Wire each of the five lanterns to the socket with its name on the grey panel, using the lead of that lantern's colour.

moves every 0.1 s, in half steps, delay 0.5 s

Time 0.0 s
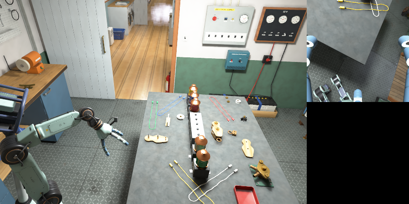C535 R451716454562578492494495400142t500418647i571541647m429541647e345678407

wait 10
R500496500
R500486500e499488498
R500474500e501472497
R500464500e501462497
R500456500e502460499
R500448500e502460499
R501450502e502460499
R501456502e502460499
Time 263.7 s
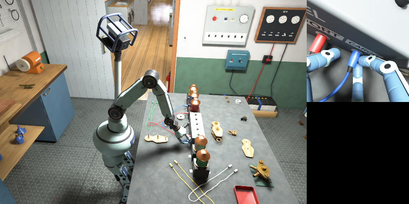C535 R569789533560579489488495401024t500459644i508505646m492504646e497660546

R493488499
R486474498498500501500
R475466499496494504500
R467462496491488509500
R463464478490486521500
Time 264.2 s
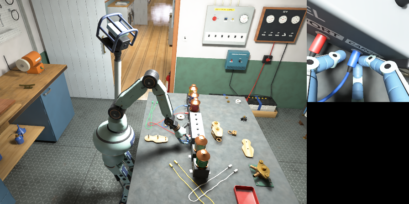C535 R569789533560579489488495401018t500468646i508505646m491504646e497660546

R462468459492488533500
R471476445498490541500
R484486441501490542500
R492494448498476537500
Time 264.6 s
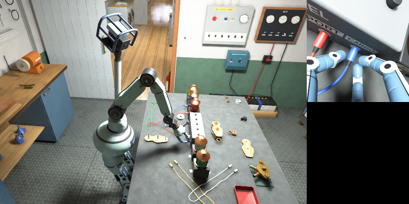C535 R565784533559580489490493401018t500468646i508505646m491504646e492656547

R494498461495462529500
R496498469495454525500
R497500470498452523500
R499500471502450521500
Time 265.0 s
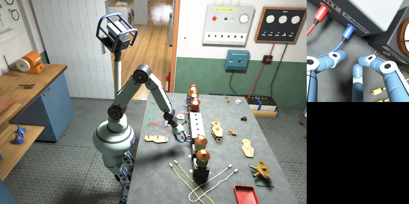C535 R557778526542590489501487401018t500468646i508505646m491504646e483651545

R497500472503452519500
R497500472506450517500
R497500472510450515500
R497502472512450514500
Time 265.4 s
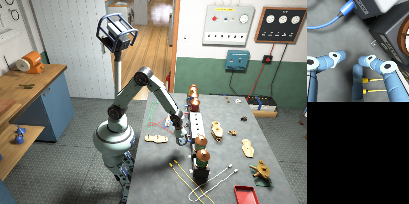C535 R555777516522597493529487405018t500468646i508505646m491505646e486653540

R497502470513450513500
R498502470516450510500
R497504470520452508500
R497504470521452505500
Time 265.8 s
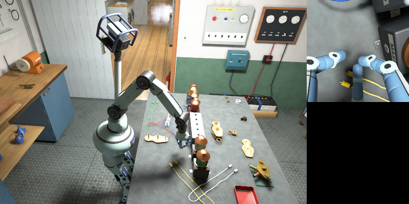C535 R554777510508600502564496423018t500468646i508505646m491505646e490657535

R497504470521452503500
R497506470525452501500
R497508470526454498500
R495510467527454496500
